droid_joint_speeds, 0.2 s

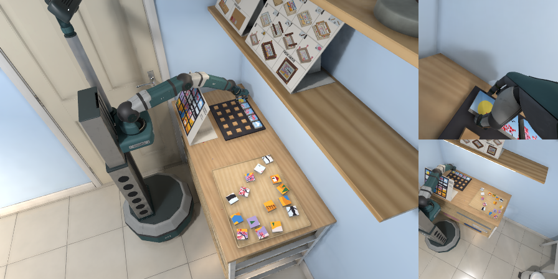R joints -12 77 47 18 20, 817 184 31, 1 21 -98, 100 -7 0, 30, tips 15 15 124, 15 78 126, 6 44 67. Torso joints 677. Base. Camera 162 -1058 1227, 19 62 -76, 93 -36 -6

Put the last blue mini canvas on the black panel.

[0.00, -0.05, 0.03, 0.02, 0.00, 0.63, 0.000, -0.023, 0.000, -0.001, 0.020, 0.001, 0.000, 0.000, 0.000, 0.000, 0.000, 0.000, 0.00]
